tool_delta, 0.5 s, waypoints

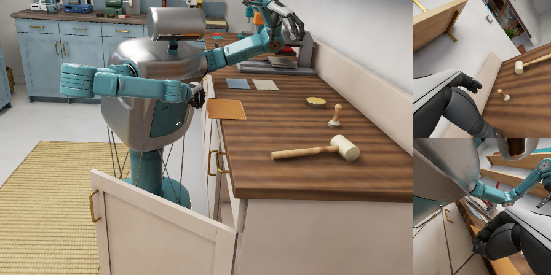R -8 468 1234, 27 84 48, 43 -55 72, 0, tips 15 42 124, 22 51 125, 4 50 125. L 298 219 1299, 19 97 -17, -71 26 65, 96, tips 15 12 123, 21 -106 124, 4 -106 125. Camera 965, 3 44 90, 100 -6 0

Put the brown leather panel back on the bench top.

R483509507502497502500t501502499i500497499m500500500 L500500500
